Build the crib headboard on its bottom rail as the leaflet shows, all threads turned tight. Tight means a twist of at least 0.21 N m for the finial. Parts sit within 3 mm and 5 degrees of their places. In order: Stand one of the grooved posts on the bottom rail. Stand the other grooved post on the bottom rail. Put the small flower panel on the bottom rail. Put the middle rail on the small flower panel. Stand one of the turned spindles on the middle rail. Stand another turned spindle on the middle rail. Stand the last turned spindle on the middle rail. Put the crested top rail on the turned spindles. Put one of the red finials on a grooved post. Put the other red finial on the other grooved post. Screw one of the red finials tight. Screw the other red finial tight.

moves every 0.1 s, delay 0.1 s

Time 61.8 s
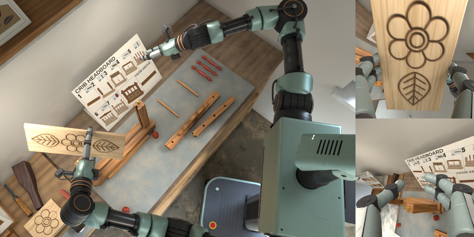C568 R476734408417555503542560568033t500474645i512525647m488525647e603697422 L433723315492545589520413546112t500566646i512437647m488437647e506734246

R503499486494501500500
R501499480493500500500
R498498477493499501500
R494495476493498501500
R488490475498495502500
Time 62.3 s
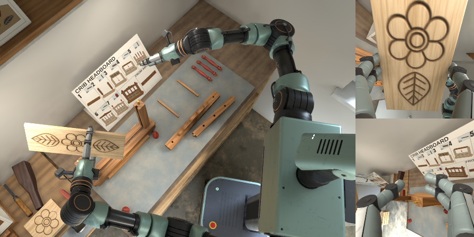C568 R475734399416555497542568559033t500474645i512525647m488525647e598726418 L433723315492545589520414546112t500566646i512437647m488437647e506734246

R482485474505490504500
R476480472511487505500
R472476469513486506500
R471471466511487506500
R472469465508489505500
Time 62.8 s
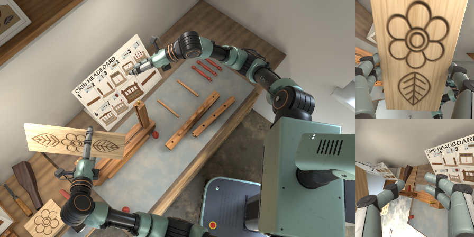C568 R463725385414550486524563574033t500474645i512525647m488525647e569749399 L433723315492545589520414546112t500566646i512437647m488437647e506734246

R474467465505490504500
R475466465503492503500 L503498498
R476466466502493502500
R476466465502493501500
R477468463503492499500
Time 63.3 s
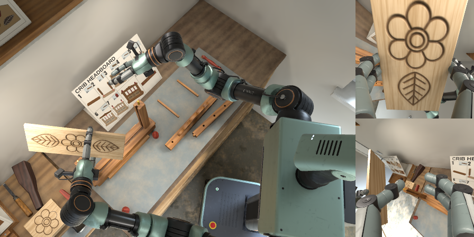C568 R449708368415546476509558581033t500474645i512525647m488525647e541746378 L433723315492545589520413546112t500566646i512437647m488437647e507734246

R479470459503492498500
R481474455503492496500
R483479453504491495500
R485485452505490493500
R486495450506490492500
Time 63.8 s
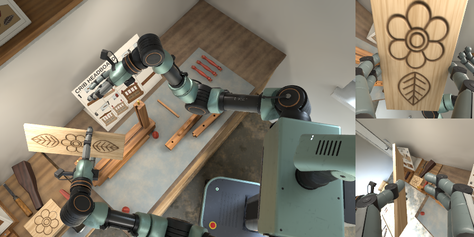C568 R438696346423554466499553585033t500474645i512525647m488525647e524730356 L433723315492545589520413546112t500566646i512437647m488437647e507734246

R487506455506492491500
R487517465505494492500
R487520477503496494500
R488517487
R492509495500500501500
